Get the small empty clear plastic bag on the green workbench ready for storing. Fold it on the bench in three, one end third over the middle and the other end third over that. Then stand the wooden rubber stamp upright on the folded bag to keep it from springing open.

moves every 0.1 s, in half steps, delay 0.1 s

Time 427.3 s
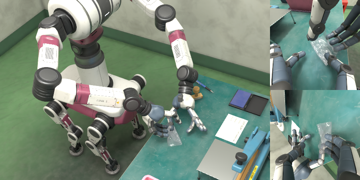C544 R507799503563577502423563498057t500463645i523535647m500537647r477535646e397722498 L516809508478559422406509534053t500536645i523402633m500465647r477398630e511748625

Rr500502501
Rr500503501
Rm500498500r500503501
hold
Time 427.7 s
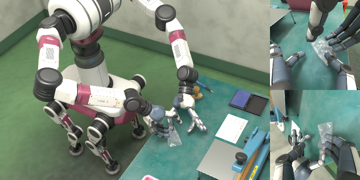C544 R508799503564577502423564498055t500463645i523535647m500535646r477535647e398723498 L516809508478559422406509534053t500536645i523402633m500465647r477398630e511748625

L500502500
Rm500500501
Rm500501500 L500504500
Rm500501500 L500506500
Rr500502500 L500506500
L500508500
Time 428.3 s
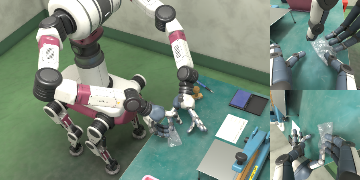C544 R508799503564577502423564498055t500463645i523535647m500535646r477536647e398723498 L516810508478559422406509534053t500536645i523402633m500465647r477398630e510748625

Lt500501500
Rr500502499 L500506500
hold
Lt500502500
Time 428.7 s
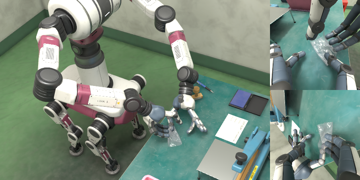C544 R508799503564577502423564498056t500463645i523535647m500536646r477536647e398723499 L516810508478559422406509534053t500536645i523402633m500465647r477398630e510749625

Rr500501500
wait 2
Rr500499500
Lt500500501
Lt500499500
hold
L502502500
L504502500
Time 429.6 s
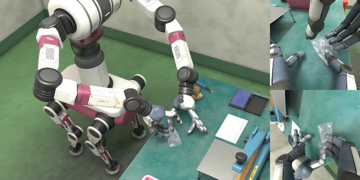C544 R508799503564577502423564497056t500463645i523535647m500536646r477536646e398723498 L516811508478559422406509534054t500537645i523402633m500465647r477398630e510749625

L506500501
L504500500
L504502500
L504502500
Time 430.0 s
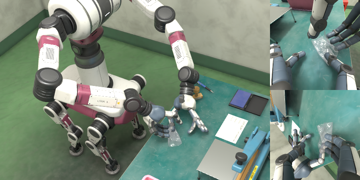C544 R508799503564577502423564497056t500463645i523535647m500536646r477536646e398723498 L517811508478559422406509534053t500536645i523402633m500465647r477398630e510749625

L504500500
hold
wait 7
R502502500
R502504500
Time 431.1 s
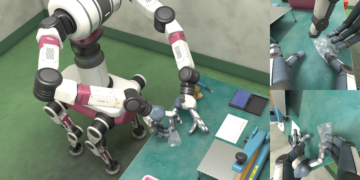C544 R508799503564577502423564497056t500463645i523535647m500536646r477536646e398723498 L518811508478559422406509534053t500536645i523402633m500465647r477398630e509749625

R502504500
R504506500
R504506500r500500501
R504508500
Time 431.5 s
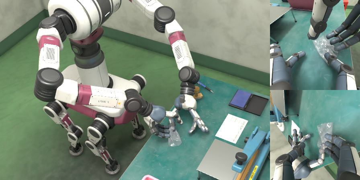C544 R509800503564577502423564497056t500463645i523535647m500536646r477535646e398723499 L518811508478559422406509534053t500536645i523402633m500465647r477398630e509749625

R504508500r500502501
R504508500
Ri500501500
R502506502r500505501
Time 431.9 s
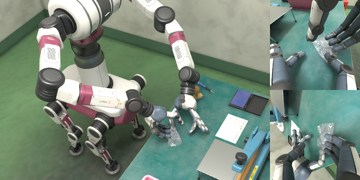C544 R509801503564577502423564497055t500463645i523535647m500536646r477533646e400723499 L518811508478559422406509534053t500536645i523402633m500465647r477398630e509750625

hold
Rr500506501
R500504500m500500501
Rr500506500
Rr500506500
Rr500507500 L502500500
R500504500
R500506500 L504500500
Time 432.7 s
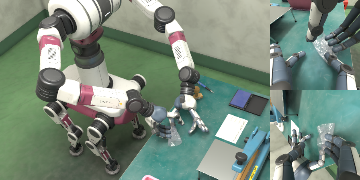C544 R509801503564577502423564498055t500463645i523535647m500536647r477534646e400723499 L518811508478559422406509534053t500536645i523402633m500465647r477398630e509750625

R502508500m500499500 L506500501
R502510502 L506500501
R502510502r500506501 L506498501
R500510500 Lt500501500
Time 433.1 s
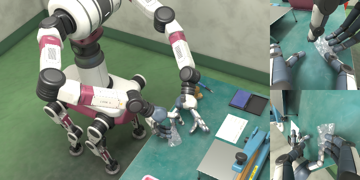C544 R510802503564577502423564498055t500463645i523535647m500535647r477535646e400724499 L519811508478559422406509534053t500536645i523402633m500465647r477398630e509750625

R500510500m500501500 L506500501
L504500500
L502500500
R500506500r500506500
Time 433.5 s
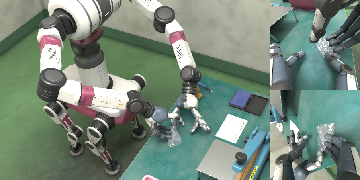C544 R510803503564577502423564498054t500463645i523535646m500534647r477536647e401724499 L520811508478559422406509534054t500537645i523402633m500465647r477398630e509750625

Rm500502499
Ri500502500
hold
Rm500502500
Rr500504501
Rr500503501 L502500500
Rm500501501
Ri500502501r500502501 L504500500
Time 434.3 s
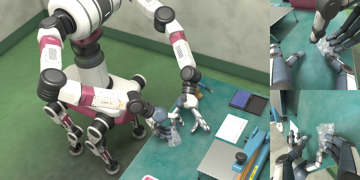C544 R510803503564577502423564497056t500463645i523535646m500536646r477538647e401724499 L520810508478559422406509534054t500537645i523402633m500465647r477398630e509749625

Rr500502500 L506500501
Rr500501500 L506500501
L506500501
Rr500501500 L506502501
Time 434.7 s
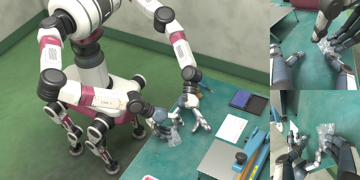C544 R510803503564577502423564497056t500463645i523536647m500536647r477537647e401724499 L521810509478559422406509534054t500537645i523402633m500465647r477398630e509750625

L506502501
Rr500500499 L506502501
Ri500501500 L506504501
Rm500500501 L506504501
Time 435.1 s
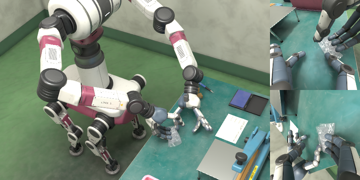C544 R510803503564577502423564497056t500463645i523536647m500536647r477537647e401724499 L522810509478559422406509534054t500537645i523402633m500465647r477398630e508750624

Rr500500501 L504504500
Rr500500501
L500504500
Ri500502499 L500502500
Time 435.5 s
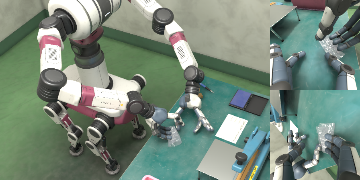C544 R510803503564577502423564497055t500463645i523535647m500536647r477536647e401724499 L523811509478559422406509534054t500537645i523402633m500465647r477398630e507751624

Rm500501499
hold
Ri500500501m500500499
Ri500499501
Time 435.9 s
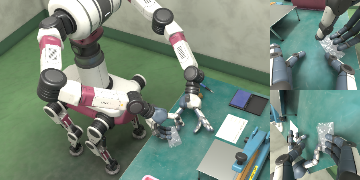C544 R510803503564577502423564497056t500463645i523536647m500536646r477535647e401724499 L523811509478559422406509534054t500537645i523402633m500465647r477398630e507751623

hold
Ri500499500
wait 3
R500502500
hold
R500504500r500501500
R502504500
R502506500
R500506500
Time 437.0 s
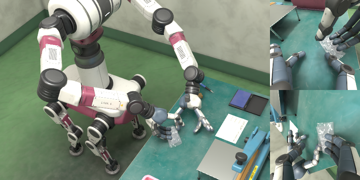C544 R510804503564577502423564497055t500463645i523535647m500536646r477535647e401724499 L523811509478559422406509534054t500537645i523402633m500465647r477398630e507751623

R500506500
R500506500
hold
R500504500
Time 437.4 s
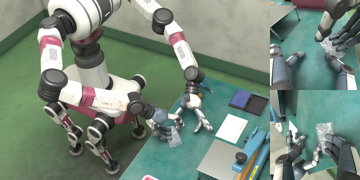C544 R510805503564577502423564497055t500463645i523535647m500535646r477535647e402725499 L523811509478559422406509534054t500537645i523402633m500465647r477398630e507751623

R500504500m500500501
Ri500501500
hold
Rm500501500
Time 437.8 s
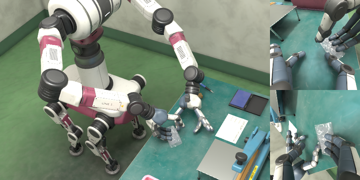C544 R510805503564577502423564497055t500463645i523535647m500535647r477535647e402725499 L523811509478559422406509534054t500537645i523402633m500465647r477398630e507751623

R502502500r500502500
Ri500502500
hold
R500502500
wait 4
L502496502
Ri500502500 L504492502
L504484502
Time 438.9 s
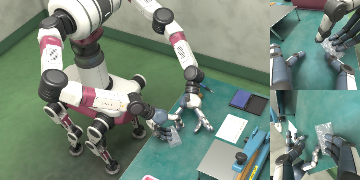C544 R510805503564577502423564497055t500463645i523535647m500536647r477536647e402725499 L523811509478559422406509534054t500537645i523402633m500465647r477398630e508750624

L504480502
L502476502
L496476500
L490482495
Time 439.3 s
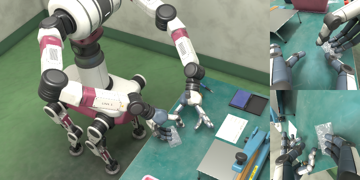C544 R510805503564577502423564497055t500463645i523535646m500536647r477536647e402725499 L524806509478559422406509533054t500537645i523402633m500465647r477398630e511747626

L485488491
L481496488
L481500486
L485500489
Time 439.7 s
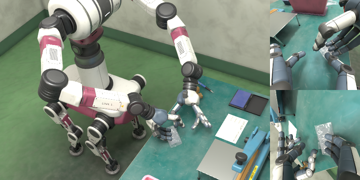C544 R510806503564577502423564497055t500463645i523535646m500536647r477536647e402725499 L520804508478559422406509534054t500537645i523402633m500465647r477398630e512745626

L489500493
L494500496
hold
hold
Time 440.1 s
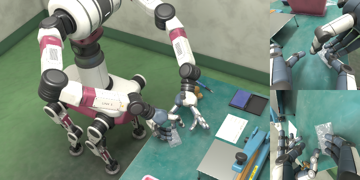C544 R510805503564577502423564497055t500463645i523536646m500536647r477536647e402725499 L518804506478559422406509534054t500537645i523402633m500465647r477398630e510745624

hold
L500502500
Rr500501500 L500504500
Rm500500499 L500506500
L500506500
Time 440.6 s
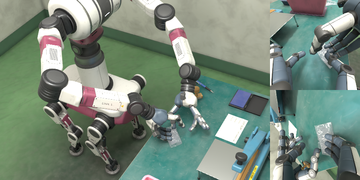C544 R510805503564577502423564497055t500463645i523536646m500536647r477536647e402725499 L518805506478559422406509534054t500537645i523402633m500465647r477398630e510745624

L498508498
L498508498
Ri500502501 L498508498
Rm500500501 L500508498
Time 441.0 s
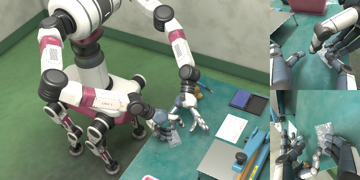C544 R510806503564577502423564497055t500463645i523536646m500535646r477536647e402725499 L518806506478559422406509534054t500537645i523402633m500465647r477398630e509747623

L500508498
Rr500500499 L498508498
L500508500
Rr500501500 L500508500
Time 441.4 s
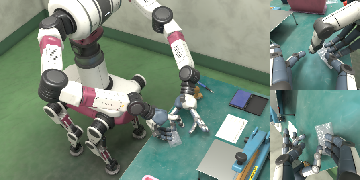C544 R510805503564577502423564497055t500463645i523536647m500535647r477535646e402725499 L518808505478559422406509534054t500537645i523402633m500465647r477398630e507748622

Ri500501500r500501501 L500508500
L500508500
L500506500
Ri500501499
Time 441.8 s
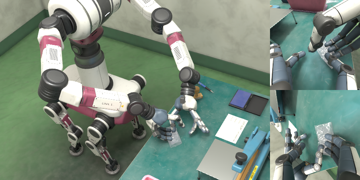C544 R510805503564577502423564497055t500463645i523536647m500535647r477536647e402725499 L518810506478559422406509533054t500537645i523402633m500465647r477398630e506749622

L500502500
Rm500501500
Ri500502500
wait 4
Ri500502501 L500502500
hold
Ri500501501 L500502498
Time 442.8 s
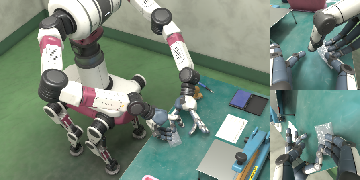C544 R510805503564577502423564497056t500463645i523536646m500536647r477536647e402725499 L518810506478559422406509534054t500537645i523402633m500465647r477398630e505749622

L500502498
hold
Lt500499500
Rm500499500
Ri500501500
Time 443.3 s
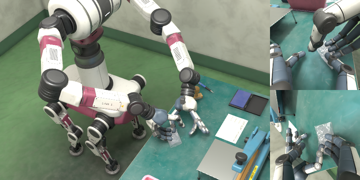C544 R510806503564577502423564497055t500463645i523536647m500536647r477535647e402725499 L518810505478559422406509534054t500537645i523402633m500465647r477398630e505750621

hold
R500500500
R500498500
R500494500
R498492500e494502499
R498490498i500500499e492502499
R498490498i500499500
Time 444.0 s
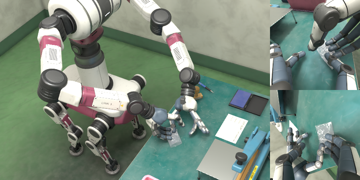C544 R510804503564577502423564497055t500463645i523536647m500535647r477536647e401725499 L518810505478559422406509534054t500537645i523402633m500465647r477398630e505750621

R500490498
R498490496
R498490496
R498492496
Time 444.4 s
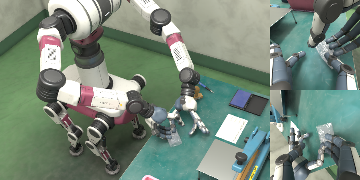C544 R509802503564577502423564497055t500463645i523535647m500535647r477536647e400724499 L518810505478559422406509534053t500536645i523402633m500465647r477398630e504750621

R498492496
R497492494
R498494496
R498496498
